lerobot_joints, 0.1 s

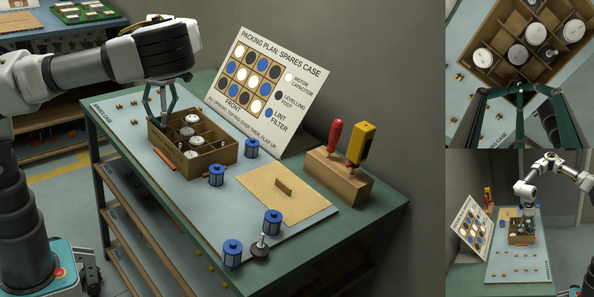R joints 119 34 -115 108 -74 74 47, 462 -68 80, 0 0 -100, -94 -34 0, 4, tips 0 -7 199, 10 6 199, -6 4 199. Torso joints 298. Base. Camera 112 -1102 764, 39 72 -57, 90 -44 7
{"j1.pos": 118.9, "j2.pos": 34.3, "j3.pos": -115.3, "j4.pos": 107.8, "j5.pos": -74.1, "j6.pos": 74.1, "j7.pos": 46.9, "grip.pos": 2, "thumb_x.pos": 0.0, "thumb_y.pos": -6.5, "thumb_z.pos": 198.8, "index_x.pos": 9.9, "index_y.pos": 6.1, "index_z.pos": 199.4, "middle_x.pos": -5.6, "middle_y.pos": 3.7, "middle_z.pos": 199.2, "t1.pos": 298.5, "forward.pos": 0.0, "left.pos": 0.0, "turn_left.pos": 0.0}

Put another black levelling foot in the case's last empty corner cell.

{"j1.pos": 118.9, "j2.pos": 34.2, "j3.pos": -115.5, "j4.pos": 108.0, "j5.pos": -74.3, "j6.pos": 73.8, "j7.pos": 47.0, "grip.pos": 0, "thumb_x.pos": 0.0, "thumb_y.pos": -7.5, "thumb_z.pos": 198.8, "index_x.pos": 10.9, "index_y.pos": 6.1, "index_z.pos": 199.4, "middle_x.pos": -6.6, "middle_y.pos": 3.7, "middle_z.pos": 199.2, "t1.pos": 297.8, "forward.pos": 0.1, "left.pos": -0.2, "turn_left.pos": 0.0}
